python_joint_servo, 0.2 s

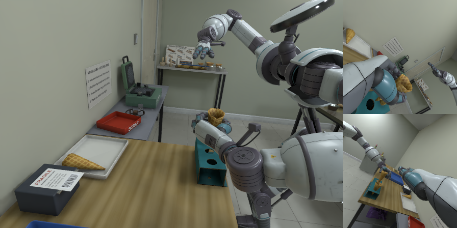R joints -13 131 54 130 141 -15 -31, 540 23 316, 10 39 -92, 22 89 40, 35, tips 72 128 92, 38 177 119, 6 190 126. L joints 115 99 -106 111 4 58 156, 499 388 208, -28 -96 -3, -96 28 0, 46, tips 20 -25 154, 30 -92 155, 6 -89 154. Torso joints 401. Base. Camera 626 1049 494, 4 -92 -39, -99 -7 7
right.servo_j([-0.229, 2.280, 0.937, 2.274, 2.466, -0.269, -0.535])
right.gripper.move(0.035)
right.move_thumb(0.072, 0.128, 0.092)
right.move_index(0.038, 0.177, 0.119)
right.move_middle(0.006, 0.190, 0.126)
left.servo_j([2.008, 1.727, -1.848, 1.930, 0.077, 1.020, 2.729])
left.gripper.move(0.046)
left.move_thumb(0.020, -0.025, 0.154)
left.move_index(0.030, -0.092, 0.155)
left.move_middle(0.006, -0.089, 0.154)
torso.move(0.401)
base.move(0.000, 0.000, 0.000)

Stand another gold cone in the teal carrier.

right.move_thumb(0.073, 0.128, 0.092)
left.servo_j([2.004, 1.724, -1.853, 1.926, 0.081, 1.021, 2.719])
left.gripper.move(0.031)
left.move_thumb(0.022, -0.030, 0.153)
left.move_index(0.030, -0.087, 0.154)
